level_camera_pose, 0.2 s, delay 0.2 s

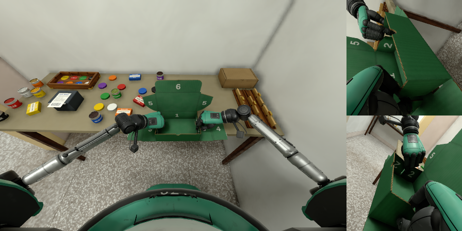R 134 529 311, -36 93 2, -92 -36 17, 0, tips 14 41 122, 17 52 125, 6 45 63, -10 43 56, -22 42 51. L -82 524 340, -6 83 56, -99 0 -11, 0, tips 14 -38 124, 17 -50 125, 6 -45 63, -10 -43 56, -22 -41 50. Base. Head 0 49. Camera 1344, 0 80 60, 100 0 0
R533632328464593502408464517000t500500500i500500500m500500500r500500500l500500500 L480631335494583556401500489000t500500500i500500500m500500500r500500500l500500500 B500500500 E500500

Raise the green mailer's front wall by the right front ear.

R533635327463593502408464517001t505525488i506471484l501500500 L479632335494584555401500489000t500503500i500497500 E499500
